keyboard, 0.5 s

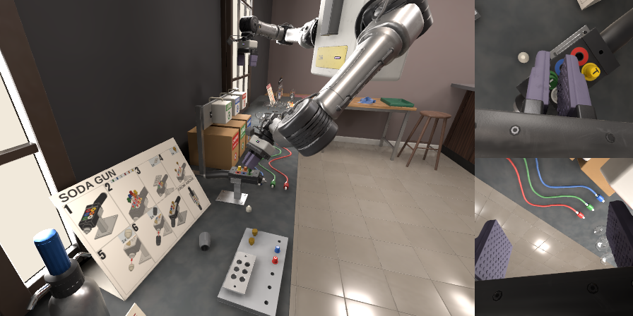R 49 39 1239, -4 100 -4, -57 1 82, 94. L 47 369 736, -57 75 -33, -50 0 87, 12. Base. Camera 549, 0 42 91, 100 -1 0

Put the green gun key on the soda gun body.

L> a1 f12 s1 x4
